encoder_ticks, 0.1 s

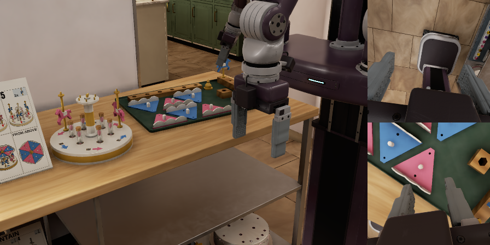R joints 123 28 47 74 40 30 -104, -110 -590 1006, 21 -26 -94, -80 -60 -1, 46. L joints -3 19 25 98 0 38 3, 439 167 1107, 0 0 -100, 0 -100 0, 94. Torso joints 862. Base. Camera 975 689 1466, -53 -75 -40, -81 58 -2
3442,2367,2582,2895,2499,2389,868,46,2013,2265,2334,3167,2047,2475,2083,94,862,0,0,2048

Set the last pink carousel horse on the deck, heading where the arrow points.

3441,2368,2581,2894,2498,2389,870,46,2012,2266,2334,3166,2047,2476,2085,94,862,-57,20,2047
